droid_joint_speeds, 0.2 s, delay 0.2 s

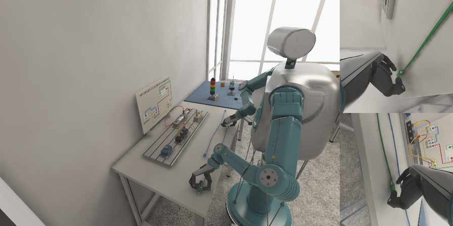R joints 54 33 -108 130 -4 -97 66, 317 -125 861, 21 -39 -90, 87 49 0, 13, tips 17 27 106, 18 67 108, 6 43 74. L joints -6 62 -30 121 -7 -90 56, 310 478 862, -22 60 -77, -94 -33 0, 13, tips 17 -27 106, 18 -67 107, 7 -43 74. Torso joints 372. Base. Camera 140 937 1589, 48 -73 -49, -86 -50 -9

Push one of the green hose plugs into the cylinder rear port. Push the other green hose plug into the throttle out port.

[-0.02, -0.01, -0.01, -0.06, -0.02, 0.04, 0.01, 0.86, 0.000, 0.000, 0.000, 0.000, 0.000, 0.000, 0.000, 0.000, 0.000, 0.02, -0.05, -0.03, -0.07, -0.05, 0.03, -0.01, 0.86, 0.000, 0.000, 0.000, 0.000, 0.000, 0.000, 0.000, 0.000, 0.000, 0.000, 0.000, 0.000, 0.00]
